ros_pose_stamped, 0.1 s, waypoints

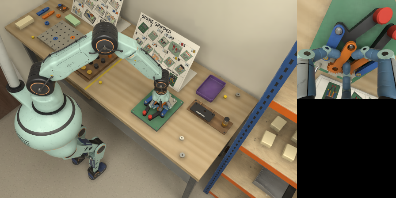R 364 -395 34, 4 1 -100, -10 99 0, 25, tips 0 -22 132, 17 10 131, -17 10 132. Base. Camera -306 -857 1322, 43 35 -83, 64 -77 0
pose: {position: {x: 0.3641, y: -0.3954, z: 0.0340}, orientation: {x: -0.050, y: 0.999, z: 0.003, w: 0.021}}
gripper: {position: 0.0254}
thumb: {thumb_x: 0.0000, thumb_y: -0.0223, thumb_z: 0.1320}
index: {index_x: 0.0171, index_y: 0.0102, index_z: 0.1314}
middle: {middle_x: -0.0171, middle_y: 0.0100, middle_z: 0.1316}
base: {forward: 0.0000, left: 0.0000, turn_left: 0.000}

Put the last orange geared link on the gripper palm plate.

pose: {position: {x: 0.3650, y: -0.3955, z: 0.0301}, orientation: {x: -0.050, y: 0.999, z: 0.003, w: 0.021}}
gripper: {position: 0.0104}
thumb: {thumb_x: 0.0000, thumb_y: -0.0186, thumb_z: 0.1302}
index: {index_x: 0.0169, index_y: 0.0064, index_z: 0.1304}
middle: {middle_x: -0.0162, middle_y: 0.0072, middle_z: 0.1305}
base: {forward: 0.0000, left: -0.0002, turn_left: 0.000}
